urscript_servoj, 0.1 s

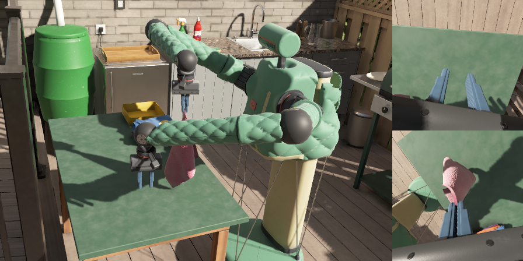R joints 118 23 -93 112 -63 86 16, 588 89 1190, -2 2 -100, 95 -31 -3, 3. L joints 117 46 -124 96 -73 74 -58, 829 309 1004, 1 0 -100, 98 -18 1, 30. Torso joints 624. Base. Camera 1232 1521 1856, -40 -81 -44, -91 41 7
servoj([2.0508, 0.3961, -1.6292, 1.9531, -1.1018, 1.5041, 0.2816]) # right
rq_move(249) # right
servoj([2.0461, 0.8010, -2.1604, 1.6825, -1.2770, 1.2995, -1.0037]) # left
rq_move(186) # left
set_torso([0.624])
set_base([0.000, 0.000, 0.0000])

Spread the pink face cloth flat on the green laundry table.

servoj([2.0130, 0.4346, -1.6463, 1.9543, -1.1310, 1.4921, 0.2421]) # right
rq_move(251) # right
set_base([0.000, 0.000, -0.0003])
